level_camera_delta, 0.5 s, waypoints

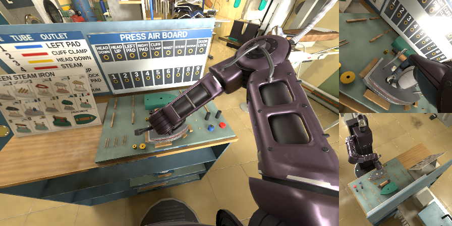R -49 429 297, 0 100 0, -18 0 98, 2, tips 13 29 104, 13 49 106, 6 38 53, -8 34 48, -18 34 43. Base. Head -6 47. Camera 519, 0 73 68, 100 0 0

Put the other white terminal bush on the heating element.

R500518500500500501498t502514495i503486495m500500500r500500500l500500500 B500500500
